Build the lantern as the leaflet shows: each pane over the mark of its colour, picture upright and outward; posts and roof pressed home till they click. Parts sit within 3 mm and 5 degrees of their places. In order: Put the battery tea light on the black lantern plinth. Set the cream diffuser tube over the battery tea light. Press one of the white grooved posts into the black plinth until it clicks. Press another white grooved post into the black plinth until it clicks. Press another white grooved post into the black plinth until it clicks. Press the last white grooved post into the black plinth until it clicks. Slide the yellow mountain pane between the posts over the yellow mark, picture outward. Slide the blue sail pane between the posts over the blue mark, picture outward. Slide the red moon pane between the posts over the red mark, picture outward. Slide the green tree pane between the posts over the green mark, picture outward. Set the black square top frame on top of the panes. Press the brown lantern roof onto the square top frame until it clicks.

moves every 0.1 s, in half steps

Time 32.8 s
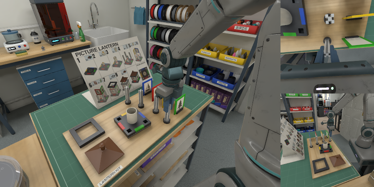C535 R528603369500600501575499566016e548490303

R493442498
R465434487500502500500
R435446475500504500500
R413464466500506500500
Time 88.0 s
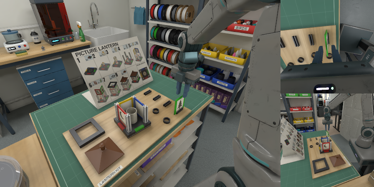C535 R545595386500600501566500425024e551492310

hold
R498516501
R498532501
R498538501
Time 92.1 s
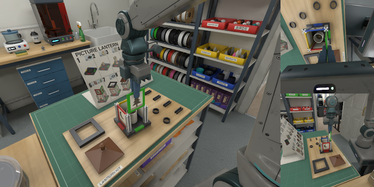C535 R495576358500600501558501418003e544488292

R500510500
R500510500
R500510500
R500508500
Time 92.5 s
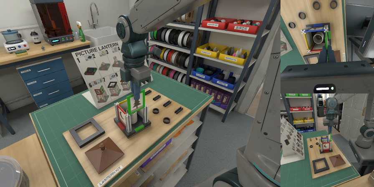C535 R495578358500600501557501418003e544488292

hold
hold
R500524500
R500550500
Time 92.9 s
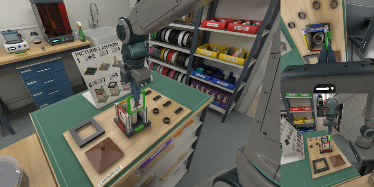C535 R495580358500600501557501418003e544488293

R502566499
R502566499
R501560497
R501550497e496506529
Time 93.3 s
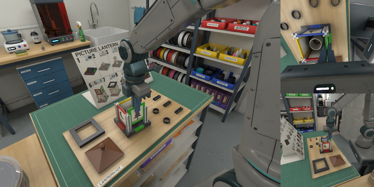C535 R495594358500600501558501418003e541489299

R502532499
R502516499
R501506497
hold
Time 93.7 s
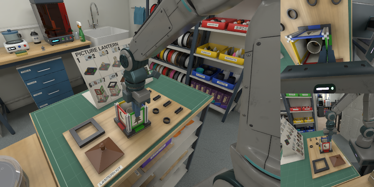C535 R495599359500600501558501418003e541490302

R502500499
hold
R502500499500500500516
hold
hold
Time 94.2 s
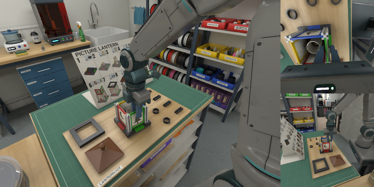C535 R495599358500600501558501418019e541490302

hold
hold
hold
R500472500
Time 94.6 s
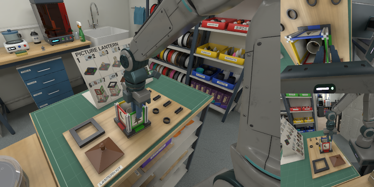C535 R495598358500600501558501418019e541490302

R496444499
R473432495500498500500
R447444488500496500517
R424478483500494500500
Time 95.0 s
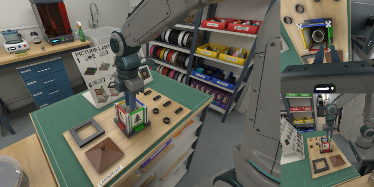C535 R487586357500600501559501419033e542489298

R411514479500494500500
R405540479497494499500
R407548478498492501500
R410548480501492502500
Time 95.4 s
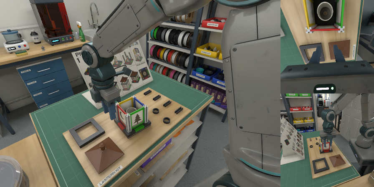C535 R468594352500600500563500422036e533493307

R411550479501494502500
R416558480500494500500
R425564482500494500500
R451562488
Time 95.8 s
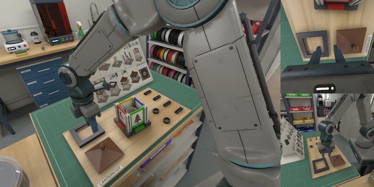C535 R452605349501600500566500425036e520500316

R477554496
R496532499e489514517
hold
R500500500
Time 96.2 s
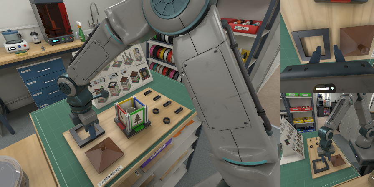C535 R449612348500600501566500425036e516503319

hold
R500502500
R500512500
R500524500
R500530500
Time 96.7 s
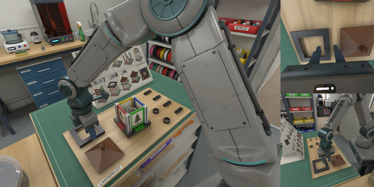C535 R449615348500600501566500425036e515504320

R500528500
R500520500
R500512500
hold
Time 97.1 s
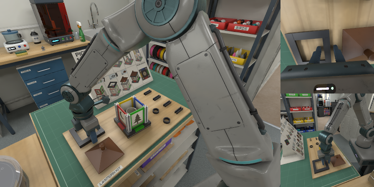C535 R449619348500600501566500425036e513506322

hold
hold
R500500500500500500464
hold
hold
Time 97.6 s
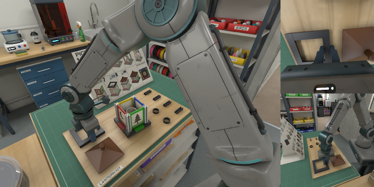C535 R449619348500600501566501425018e513506322

hold
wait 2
R502470499
R502438499
R509410501
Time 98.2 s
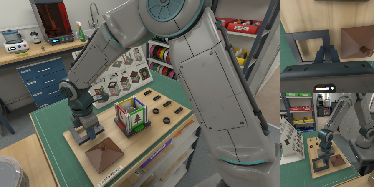C535 R449613348500600501566501425018e515503319

R519400506
R540402511500502500500
R563412515500504500500
R583432519499506498500
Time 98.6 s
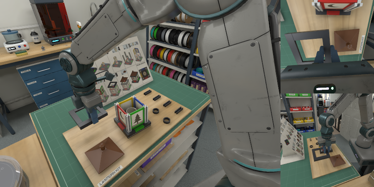C535 R457593350499600501565501424018e526495310

R597452522499508498500
R604468524499508498500
R607478525499508498500
R609490524499508498500
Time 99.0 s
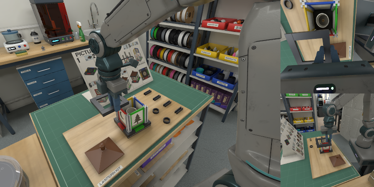C535 R479585355500600500561500421018e538490301

R604502522500508500500
R574522516
R541536508499502498500
R514530503
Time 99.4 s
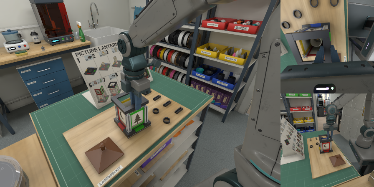C535 R495589358500600500558500418018e542489297

hold
hold
hold
R500500500
R503502501
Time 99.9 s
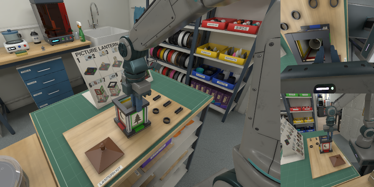C535 R495590358501600500558499418018e542489298

R503506501
R500508500
R500508500
R500510500
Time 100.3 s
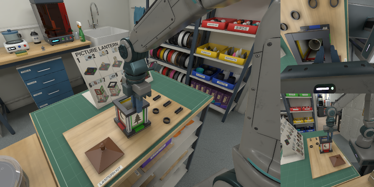C535 R496592358501600500558499418018e542489298

R500512500
R500512500
hold
R500502500
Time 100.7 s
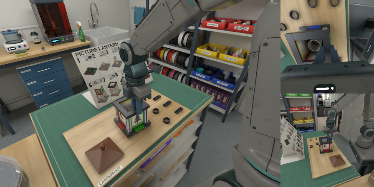C535 R496594358501600500558500418018e542489299

hold
hold
R500500500500500500512
hold
hold
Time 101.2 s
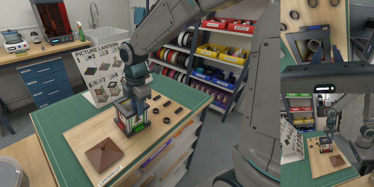C535 R496594358500600500558500418030e542489299

hold
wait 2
R495478493
R484458487
R462460467500496500500
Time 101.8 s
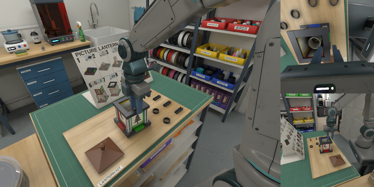C535 R495591357500600500558500418030e542489297

R443478448500494500508
R433498437500494500500
R430510436501494502500
R431520438501492502500
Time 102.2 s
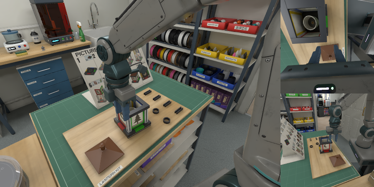C535 R481588345500600500561500421038e540488294

R433526439500492500500
R436536440500494500500
R442544447501494502500e470510530
R464548464
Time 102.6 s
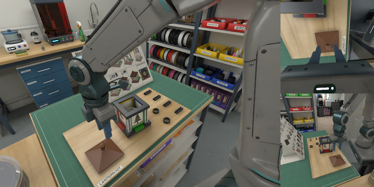C535 R467595332500600501565501424038e534490299

R483546483
R494528494
R499510498
hold
